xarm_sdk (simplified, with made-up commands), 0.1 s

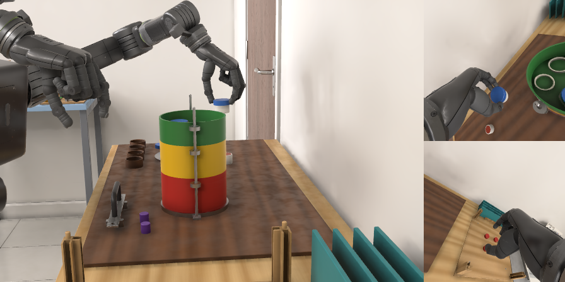R 522 -303 301, 25 4 -97, 95 17 26, 28, tips 15 17 124, 15 77 126, 7 44 74, -10 40 66, -22 39 59. L 587 255 237, 0 0 -100, -100 -4 0, 36, tips 15 -20 124, 23 -72 125, 6 -70 125, -10 -43 56, -22 -42 50. Base. Camera 948 -1038 456, -28 93 -24, 96 28 -2
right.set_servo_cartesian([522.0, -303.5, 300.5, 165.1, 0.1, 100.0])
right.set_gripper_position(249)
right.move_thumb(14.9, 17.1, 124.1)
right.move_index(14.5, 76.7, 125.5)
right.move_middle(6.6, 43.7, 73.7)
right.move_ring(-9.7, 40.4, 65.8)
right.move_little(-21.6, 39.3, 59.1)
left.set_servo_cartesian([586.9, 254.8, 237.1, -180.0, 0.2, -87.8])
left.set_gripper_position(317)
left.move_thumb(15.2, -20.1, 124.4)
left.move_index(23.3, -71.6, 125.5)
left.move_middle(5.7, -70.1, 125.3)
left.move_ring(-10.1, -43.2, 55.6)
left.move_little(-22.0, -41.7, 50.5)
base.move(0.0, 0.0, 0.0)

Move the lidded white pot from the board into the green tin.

right.set_servo_cartesian([522.1, -303.7, 300.7, 165.1, 0.1, 100.1])
right.set_gripper_position(252)
right.move_thumb(15.0, 17.3, 124.1)
right.move_middle(6.7, 43.7, 73.5)
right.move_little(-21.4, 39.4, 59.1)
left.set_servo_cartesian([576.4, 206.3, 270.0, -180.1, 0.2, -91.3])
left.set_gripper_position(188)
left.move_thumb(16.2, -37.8, 120.4)
left.move_index(23.0, -62.0, 123.5)
left.move_middle(5.6, -63.1, 123.2)
left.move_ring(-10.2, -43.4, 55.4)
left.move_little(-21.6, -41.7, 50.4)
